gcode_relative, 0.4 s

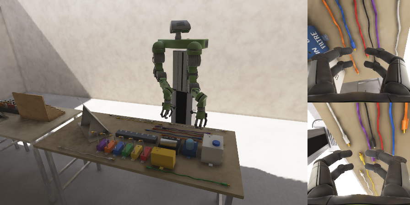R 385 111 93, 0 -6 -100, 100 2 0, 26, tips 18 -21 131, 18 21 130, -18 21 130, -18 -21 130. L 380 443 95, 1 7 -100, -100 -2 -1, 26, tips 18 21 130, 18 -21 130, -18 -21 130, -18 21 130. Base. Camera 1561 931 827, -72 -59 -38, -62 78 -3

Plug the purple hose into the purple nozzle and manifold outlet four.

T1 G91 G1 X0.0 Y0.0 Z0.0 A0.0 B0.0 C0.0 S26.5
T2 G91 G1 X0.0 Y0.0 Z0.0 A0.0 B0.0 C0.0 S26.2
M100 (base) 43.8 -37.0 12.1
